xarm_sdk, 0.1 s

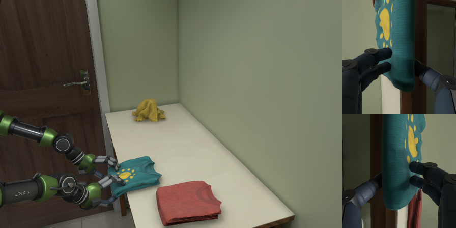R 431 -1 6, 88 39 -26, 23 11 97, 26, tips 0 -20 144, 12 23 145, -12 23 145. L 431 114 5, 88 -39 -26, -24 11 -96, 18, tips 0 16 144, 12 -18 145, -12 -19 145. Base. Camera 371 -824 649, 28 87 -40, 95 -32 -2
right.set_servo_cartesian([431.2, -1.3, 5.6, 104.8, 0.2, 114.1])
right.set_gripper_position(176)
right.move_thumb(0.0, -20.5, 143.8)
right.move_index(11.5, 22.7, 145.4)
right.move_middle(-11.5, 22.8, 145.4)
left.set_servo_cartesian([430.6, 113.6, 5.3, -105.2, 0.0, -114.0])
left.set_gripper_position(119)
left.move_thumb(0.0, 16.4, 143.5)
left.move_index(11.5, -18.1, 145.3)
left.move_middle(-11.5, -18.5, 145.4)
base.move(0.0, 0.0, 0.0)

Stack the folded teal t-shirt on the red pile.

right.set_gripper_position(67)
right.move_thumb(0.0, -11.5, 140.8)
right.move_index(11.5, 15.4, 144.3)
right.move_middle(-11.5, 15.4, 144.2)
left.set_servo_cartesian([430.6, 113.6, 5.2, -105.2, 0.0, -114.0])
left.set_gripper_position(156)
left.move_thumb(0.0, 20.4, 145.5)
left.move_index(11.5, -21.1, 146.3)
left.move_middle(-11.5, -21.5, 146.4)
